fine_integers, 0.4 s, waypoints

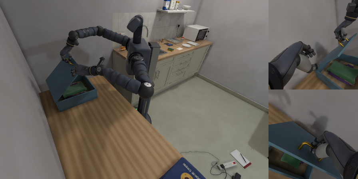R 632 41 1152, -8 -5 -100, 86 51 -9, 0, tips 15 43 123, 21 51 125, 5 49 123, -12 53 121, -27 56 109. L 499 271 1181, 45 -48 -76, -86 -1 -51, 31, tips 15 -24 124, 21 -70 125, 4 -70 125, -13 -70 121, -28 -73 110. Base. Camera 253 1101 1690, -16 -77 -62, -99 13 9
63241,4064,115197,-15348,-26882,1284,0,1523,4341,12292,2145,5122,12524,467,4864,12304,-1246,5266,12060,-2700,5624,10864,49926,27136,118065,-19286,21929,-10902,3108,1505,-2393,12440,2072,-6992,12502,365,-7010,12521,-1303,-7017,12103,-2793,-7269,10960,0,0,0

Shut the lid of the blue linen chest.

60964,2782,113216,-15354,-26885,994,0,2012,7756,10286,1843,2727,11249,492,4214,11914,-1181,4826,11849,-2505,5141,10707,47059,28573,117096,-17710,23972,-8576,3135,1496,-2405,12439,2068,-6988,12488,367,-7016,12518,-1300,-7023,12100,-2789,-7287,10960,-2,0,1
